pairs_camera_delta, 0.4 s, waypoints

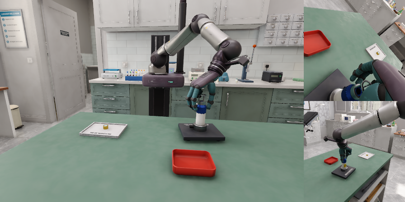R 189 21 620, 0 97 24, -97 7 -25, 44, tips 15 17 124, 24 77 125, 6 76 125, -10 40 66, -22 39 59. Camera 1131, 1 -97 -25

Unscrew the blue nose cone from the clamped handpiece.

position x=+2 y=+1 z=+2 rotation rx=+0.2 ry=+31.8 rz=+8.6 grip=+1 thumb thumb_x=+0 thumb_y=+0 thumb_z=+0 index index_x=+0 index_y=+0 index_z=+0 middle middle_x=+0 middle_y=+0 middle_z=+0 ring ring_x=+0 ring_y=+0 ring_z=+0 little little_x=+0 little_y=+0 little_z=+0
